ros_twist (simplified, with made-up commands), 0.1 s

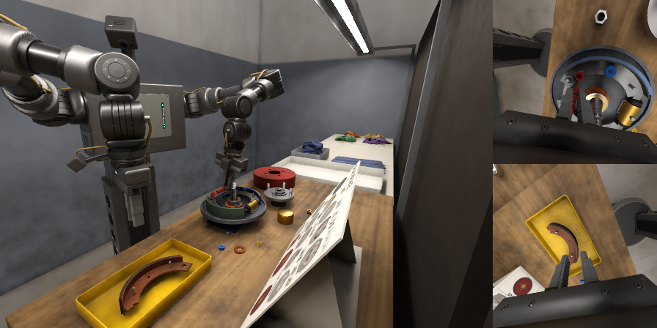R 552 -203 172, 0 0 -100, -100 5 0, 22. L 421 166 113, -20 -5 -98, 95 24 -21, 10. Base. Camera 1039 -355 425, -68 68 -27, 70 71 2

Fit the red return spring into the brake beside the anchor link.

right_twist: {linear: {x: 0.000, y: 0.000, z: 0.000}, angular: {x: 0.00, y: 0.00, z: 0.00}}
right_gripper: {position: 0.022}
left_twist: {linear: {x: 0.000, y: -0.002, z: -0.027}, angular: {x: 0.00, y: 0.00, z: -0.04}}
left_gripper: {position: 0.000}
cmd_vel: {linear: {x: 0.000, y: 0.000}, angular: {z: 0.00}}
